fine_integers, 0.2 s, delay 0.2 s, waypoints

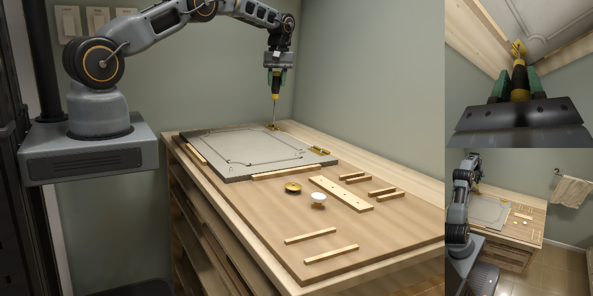R 652 167 204, -1 0 -100, -91 40 1, 32. Base. Camera 50 -822 362, 35 87 -33, 93 -37 1
65249,16674,20410,17109,-26262,-50,3213,0,0,0

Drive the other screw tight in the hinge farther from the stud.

65249,16674,20410,6670,-30544,24,122,-4,0,8
